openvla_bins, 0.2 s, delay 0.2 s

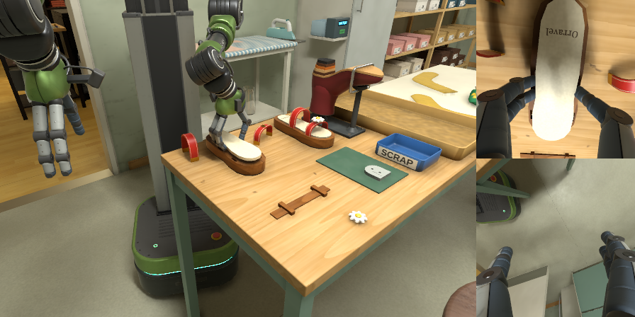R -292 -23 535, 1 87 50, 21 49 -85, 126, tips 0 -75 146, 12 74 147, -12 74 147. L -19 -53 901, 2 87 50, 80 -31 51, 52, tips 0 35 145, 12 -34 146, -12 -34 147. Base. Camera 455, -1 -87 -50

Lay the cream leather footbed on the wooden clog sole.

128 128 128 128 128 128 255 128 128 128 128 128 128 128 128 128 128 128 127 128 128 128 76 128 128 128 128 128 128 128 128 128 128 128 128
